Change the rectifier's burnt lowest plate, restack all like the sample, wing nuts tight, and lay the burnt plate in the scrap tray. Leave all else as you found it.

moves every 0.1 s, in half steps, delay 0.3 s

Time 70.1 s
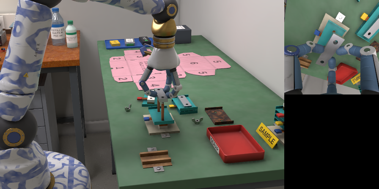C522 R514605502500600500599500514026t500474633i515510632m485510632e446522463

R500552500
R500544500
R499532501
R499516501
hold
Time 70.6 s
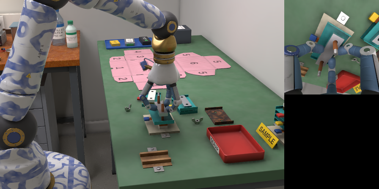C522 R515616502500600500599500514026t500474633i515510632m484510632e449523464

hold
Rt500504498i500497499m500497499
Rt500501500i500499500m500499500
Rt500499500i501500500m499500500
Rt500499500i501501500m499501500
Rt500498500i502501500m498501500
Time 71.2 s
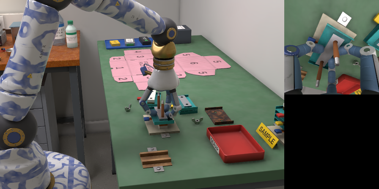C522 R515619503500600500599500514026t500474633i515510632m484510633e450524464

Rt500498500i503501500m498501500
Rt500495500i507503500m494503500
Rt500493503i512506502m488506502
Rt500490509i516508509m485508509
R501496499t500487512i514508512m483509513
